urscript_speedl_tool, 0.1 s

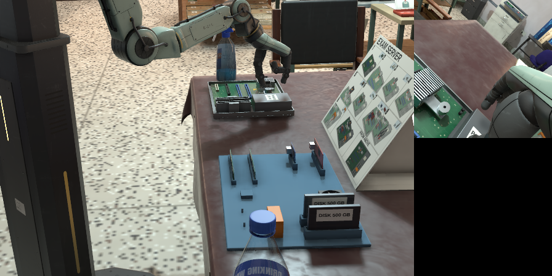R 197 531 1671, 3 100 1, 97 -3 25, 31, tips 19 21 148, 19 91 150, 8 52 89, -13 48 80. Base. Camera 1398, -1 40 92, 100 2 0

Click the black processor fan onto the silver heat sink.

speedl(in_tool([-0.223, -0.032, -0.024, -0.02, 0.01, 0.07]), a=5)
rq_move(165)
set_thumb([0.000, 0.000, 0.000])
set_index([0.000, 0.000, 0.000])
set_middle([0.000, 0.000, 0.000])
set_ring([0.000, 0.000, 0.000])
set_base([0.000, 0.000, 0.00])
